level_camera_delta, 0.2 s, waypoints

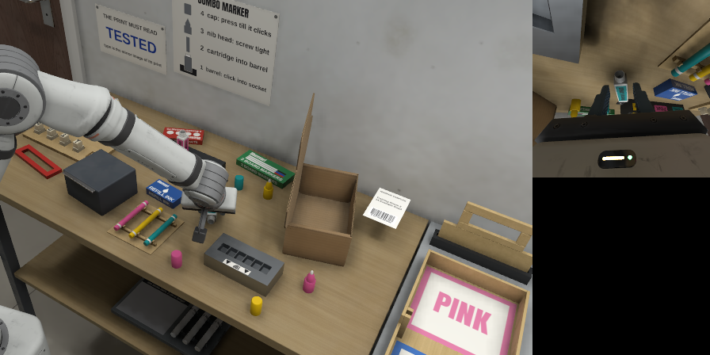R -53 786 852, 2 82 57, -100 0 4, 38. Base. Camera 819, 6 63 78, 100 -9 0

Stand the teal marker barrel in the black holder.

R500514510500499500500 B499500500
